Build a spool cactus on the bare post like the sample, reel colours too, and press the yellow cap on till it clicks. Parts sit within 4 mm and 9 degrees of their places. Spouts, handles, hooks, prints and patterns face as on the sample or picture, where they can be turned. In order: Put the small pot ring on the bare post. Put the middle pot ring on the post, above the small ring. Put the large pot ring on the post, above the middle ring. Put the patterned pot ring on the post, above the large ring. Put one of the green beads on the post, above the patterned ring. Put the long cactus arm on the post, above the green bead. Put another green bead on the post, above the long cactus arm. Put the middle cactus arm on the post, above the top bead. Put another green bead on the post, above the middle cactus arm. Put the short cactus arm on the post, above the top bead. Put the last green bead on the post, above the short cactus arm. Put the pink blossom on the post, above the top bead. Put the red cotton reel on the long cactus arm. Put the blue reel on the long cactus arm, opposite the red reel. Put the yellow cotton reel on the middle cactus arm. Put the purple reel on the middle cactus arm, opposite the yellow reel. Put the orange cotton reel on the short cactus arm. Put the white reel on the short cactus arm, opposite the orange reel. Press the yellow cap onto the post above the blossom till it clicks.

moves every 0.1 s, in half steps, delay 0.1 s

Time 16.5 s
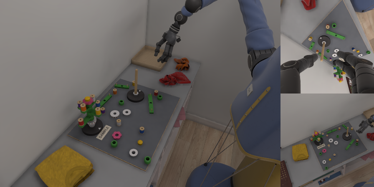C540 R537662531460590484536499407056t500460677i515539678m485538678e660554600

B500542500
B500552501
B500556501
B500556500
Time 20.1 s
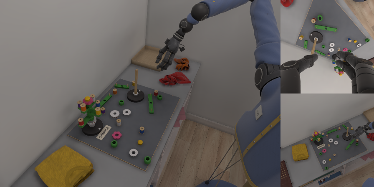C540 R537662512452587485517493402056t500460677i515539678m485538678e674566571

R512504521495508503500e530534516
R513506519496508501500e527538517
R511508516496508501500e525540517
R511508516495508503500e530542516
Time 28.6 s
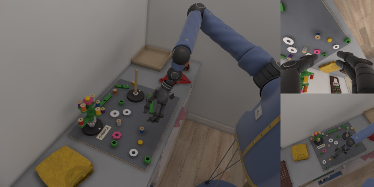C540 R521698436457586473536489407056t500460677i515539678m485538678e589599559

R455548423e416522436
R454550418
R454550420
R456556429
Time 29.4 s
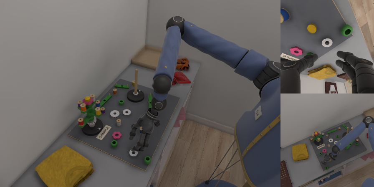C540 R503722408457586473536489407056t500460677i515539678m485538678e558611531

R499522496
R503510496
R503504496
hold
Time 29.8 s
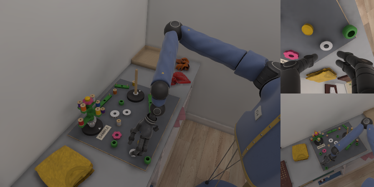C540 R503729406457586473536489407056t500460677i515539678m485538678e556617530

hold
hold
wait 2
R502504498
R502514500
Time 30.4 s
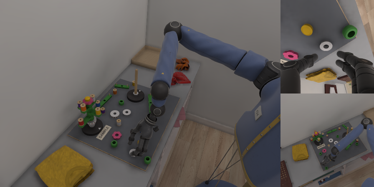C540 R503729406457586473536489407056t500460677i515539678m485538678e556617530

R504524501e500514502
R504528501e498522502
R502526498e499526504
R502524498
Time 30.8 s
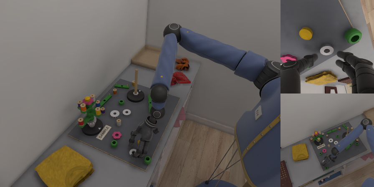C540 R503735407457586473536489407056t500460677i515539678m485538678e555621530

R502518498
R500508498
R500502498
hold
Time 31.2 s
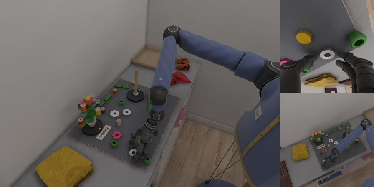C540 R503738407457586473536489407056t500460676i515539678m485538678e555623530

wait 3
R500500498
hold
hold
Rt500504500i500496500m500495500
Rt500512500i500488500m500487500
hold
R503500496t500512500i500488500m500494500
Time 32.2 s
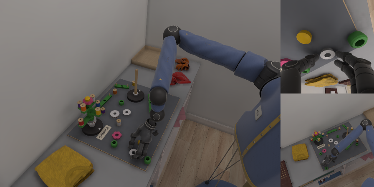C540 R503739407457586473536489407040t500468677i515531678m485529678e555623530

Rt500499500i500501500m500495500
Rt500503499i500498499m500498499
Rt500506497i500495498m500496498
Rt500509497i500493498m500496498
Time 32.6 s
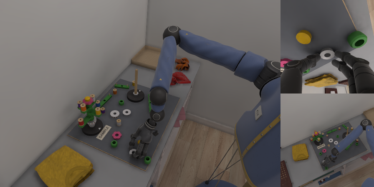C540 R503738407457586473536489407037t500468677i515531678m485525678e555624530

R502496498t500508498
R502486498i500492499
R502472500t500505499
R502454513t500502500i500493499m500502501
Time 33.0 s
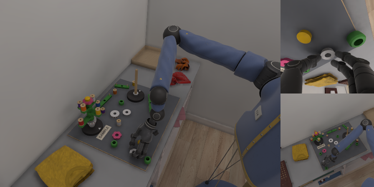C540 R503737407457586473536489407034t500471676i515532678m485522676e555623530

R501438527t500501500i500494499e527456527
R501426549
R500424567t500503499
R499432581
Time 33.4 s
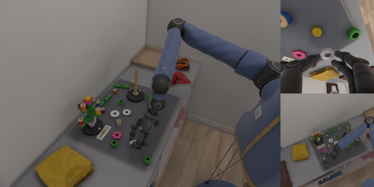C540 R503724415456586473536489407036t500469677i515531679m485523677e561614536

R500440587t500504499i500494498e578472571
R500446589t500505499i500493498m500499500
R499446591
R499448593t500506498i500493498m500498499e586492565
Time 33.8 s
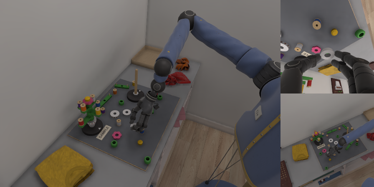C540 R502711434457586473536489407035t500470677i515531678m485523677e578608552

R499448593t500504499i500494499m500501500e585492558
R499448593t500503499i500495499e586492554
R501450594t500502500e586494551
R501446592
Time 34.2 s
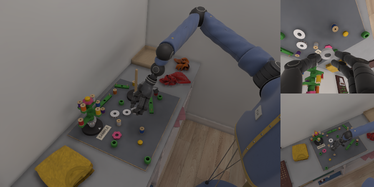C540 R502700456457586473536489407035t500470676i515531678m485523677e596606565

R500446589
R499444591
R500442589t500504499e570498529
R500440587e565494524
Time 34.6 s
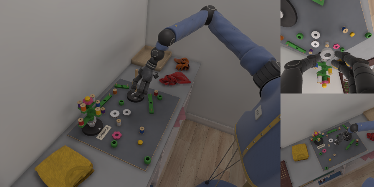C540 R502687479457586473536489407036t500469677i515531678m485523677e617605576

R500440587e559500521
R500442587t500505499i500494499m500499500e556500518
R500446589t500504499
R501452594t500505499
